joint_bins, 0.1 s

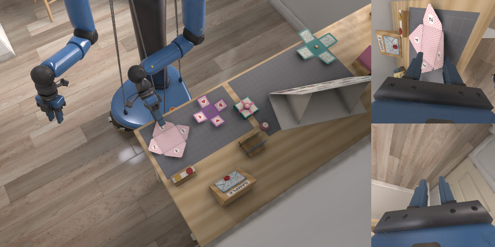R joints 8 1 118 0 -98 0, 491 -274 82, 34 -5 -94, 14 99 0, 28. L joints -39 -13 111 -50 -87 166, 428 151 44, 60 49 -63, -48 -40 -78, 46. Torso joints 692. Base. Camera 907 300 1181, -39 -3 -92, -13 99 2

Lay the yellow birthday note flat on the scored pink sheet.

124 129 127 128 128 125 77 124 127 131 127 123 128 124 128 128 128 128
